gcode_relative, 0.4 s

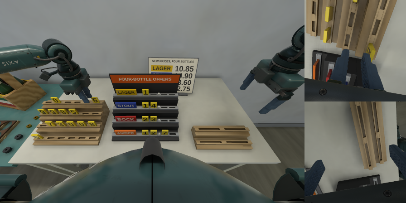R 387 -372 245, 1 -1 -100, -100 0 -1, 110. L 450 294 177, 0 0 -100, 100 0 0, 22. Base. Head 0 48. Camera 108 0 531, 67 0 -74, 0 -100 0

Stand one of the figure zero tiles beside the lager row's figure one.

T2 G91 G1 X15.2 Y91.6 Z2.7
